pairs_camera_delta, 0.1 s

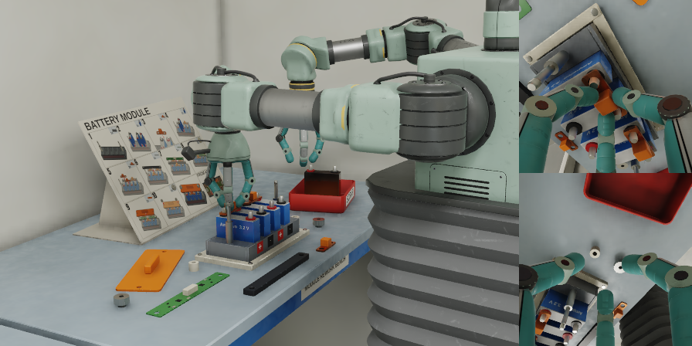R 102 -35 1789, 2 97 22, 87 9 -48, 41, tips 0 -31 147, 23 13 147, -24 13 147. L -61 61 1582, 3 97 23, -86 -9 51, 18, tips 0 16 146, 14 -8 146, -16 -8 146. Base. Camera 1392, -2 -97 -23

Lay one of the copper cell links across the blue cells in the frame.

R: position x=-1 y=+0 z=+0 grip=-29 thumb thumb_x=+0 thumb_y=+13 thumb_z=-5 index index_x=-18 index_y=-11 index_z=-9 middle middle_x=+19 middle_y=-11 middle_z=-9 | L: position x=+0 y=+0 z=+0 grip=-15 thumb thumb_x=+0 thumb_y=-2 thumb_z=-1 index index_x=-5 index_y=+2 index_z=-2 middle middle_x=+6 middle_y=+1 middle_z=-2 | base forward=+0 left=+0 turn_left=+0.0
